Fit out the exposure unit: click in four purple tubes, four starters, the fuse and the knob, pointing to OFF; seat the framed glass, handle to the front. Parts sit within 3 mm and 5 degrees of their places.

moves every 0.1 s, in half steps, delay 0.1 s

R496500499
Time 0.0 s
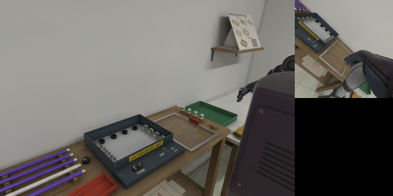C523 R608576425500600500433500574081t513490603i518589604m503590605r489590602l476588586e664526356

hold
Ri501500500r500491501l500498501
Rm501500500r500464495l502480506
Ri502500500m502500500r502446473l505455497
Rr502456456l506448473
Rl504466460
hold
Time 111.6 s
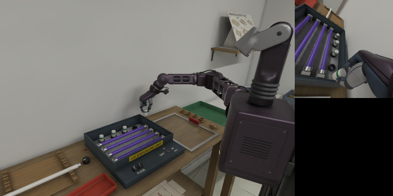C523 R500621490501600500405501470008t513525604i513553605m505537553r491535547l482535543e586572489

R454546480e449504490
R467558484
R482556491500500500500
R493542496
R501522498
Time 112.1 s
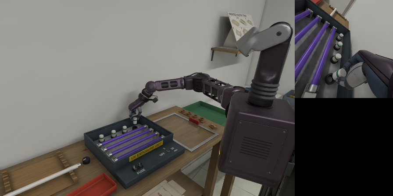C523 R488633485500600500407500463008t513525604i513553605m505537553r491535547l482535543e573576486

R501506496
R501498496
hold
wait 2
R503498497
R505498497
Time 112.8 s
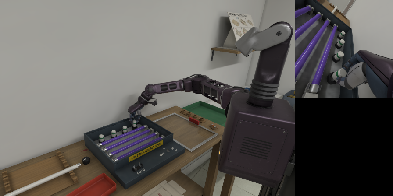C523 R488636485500600500407500463008t513525604i513553605m505537553r491535547l482535543e572577486

hold
hold
hold
R501502498499500502500
R501508498
R502510499501500502500
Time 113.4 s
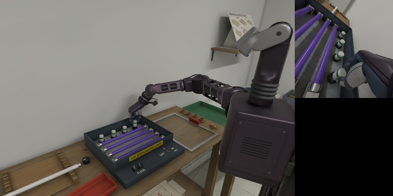C523 R488636485500600500407500463008t513525604i513553605m505537553r491535547l482535543e573577486

R501508498
R501506498
R501506496
R501504496
hold
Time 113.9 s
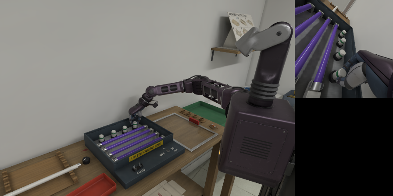C523 R488639485499600500407499463008t513525604i513553605m505537553r491535547l482535543e573579486

hold
hold
Rt500508498i501493498
Rt500501500i500499500
Rt500498500i500502500
Rt500496500i500504500
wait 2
Ri500502500m500499504r500500501l500499503
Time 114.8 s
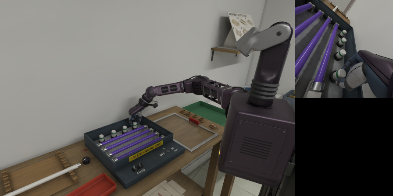C523 R488639485499600500407499463014t512521604i513557605m505537553r491535547l482535543e573579486

Rt500499500m500500505r500499505
R501492498m500500505r500500504l501498505
R501482498i500501500m500500505r500499503l500500503
R502474499m500500502r500500502l500500502
R504474499m500500502l500500501
